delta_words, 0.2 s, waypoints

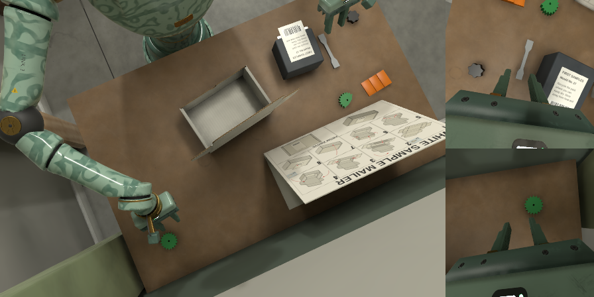R -147 972 -122, 25 88 -41, -85 0 -52, 38. L 342 960 460, 16 93 -33, -86 -4 -51, 37. Base. Camera 1051, 1 100 9, 100 -1 0

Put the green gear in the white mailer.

R left 3 down 10 near 46 tipnear 1 L right 41 down 11 away 31 tipaway 1 B500500500
